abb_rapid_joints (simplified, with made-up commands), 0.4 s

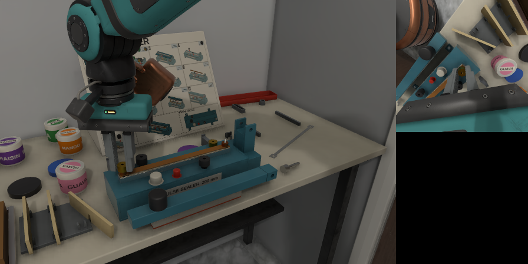R joints -35 0 118 0 61 54, 513 316 87, 0 0 -100, 33 94 0, 17. Camera 34 313 379, 86 -24 -45, -27 -96 0
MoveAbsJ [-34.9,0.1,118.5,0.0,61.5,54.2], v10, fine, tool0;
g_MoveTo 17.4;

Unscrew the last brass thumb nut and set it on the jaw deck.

MoveAbsJ [-35.1,0.1,118.3,-0.3,61.4,-4.6], v10, fine, tool0;
g_MoveTo 0.2;
